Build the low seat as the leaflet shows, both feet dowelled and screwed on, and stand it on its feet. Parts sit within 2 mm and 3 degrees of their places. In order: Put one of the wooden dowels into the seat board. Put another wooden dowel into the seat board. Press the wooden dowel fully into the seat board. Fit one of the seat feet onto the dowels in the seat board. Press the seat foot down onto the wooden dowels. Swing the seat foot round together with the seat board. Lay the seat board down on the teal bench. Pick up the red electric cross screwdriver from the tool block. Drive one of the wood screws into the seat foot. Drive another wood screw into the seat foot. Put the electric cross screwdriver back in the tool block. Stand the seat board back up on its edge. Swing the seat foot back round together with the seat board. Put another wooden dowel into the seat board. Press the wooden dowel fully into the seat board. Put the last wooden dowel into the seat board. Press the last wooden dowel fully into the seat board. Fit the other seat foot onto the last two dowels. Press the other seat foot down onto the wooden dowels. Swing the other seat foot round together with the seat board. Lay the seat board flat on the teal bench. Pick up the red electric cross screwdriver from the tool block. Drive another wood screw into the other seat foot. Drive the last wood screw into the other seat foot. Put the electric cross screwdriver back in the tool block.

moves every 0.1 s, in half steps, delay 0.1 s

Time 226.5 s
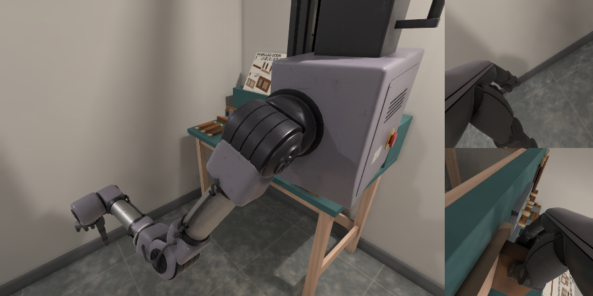C527 R534653542578533553443500582017t515530624i522562625m505562625r488563621l469561609e562612440 L379657396500600500569500428096t515512623i526395624m505394625r484394622l460398603e465610337

Rt502515496i499492498m500496499r500498499l500499500
R497504499500500500500t500499500i500501500m500501500r500501500l500500501
Rl500501500
Ri500501500r500501500
R502502499t501501499i500501500m500501500r500502500l500501499
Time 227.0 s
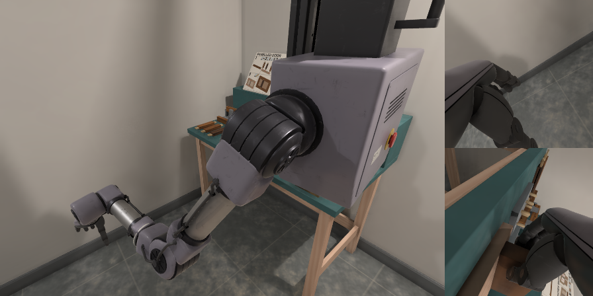C527 R533654542578533554443500582022t514527625i522563626m505563626r488564621l469562610e562612441 L379657396500600500569500428096t515512623i526395624m505394625r484394622l460398603e465610337

Rt501499499i500503500m500503500r500503500l499503500
Rt501495500i501507500m500506500r499507500l498508500
Rt501492500i501509500m500509500r499509500l498511500
Rt500492501i501510500m500510500r499510500l498511500
Rt500495500i501506500m500506500
